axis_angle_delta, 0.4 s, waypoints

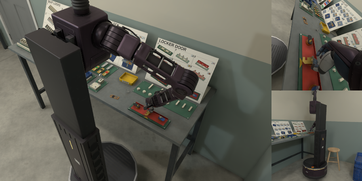R 265 -197 850, 0 1 -100, 50 86 1, 6, tips 15 26 90, 15 53 91, 5 36 63, -8 34 55, -18 32 50. Base. Camera -435 -694 1803, 55 48 -68, 65 -76 0

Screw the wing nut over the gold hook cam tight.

position: -0.1 0.1 0.3; rotation: -0.01 0.00 1.00 56.5; thumb: 0.0 0.0 0.0; index: 0.0 -0.1 0.0; middle: 0.0 0.0 0.0; ring: 0.0 0.0 0.0; little: 0.0 0.0 0.0
base: 0.0 0.0 0.0
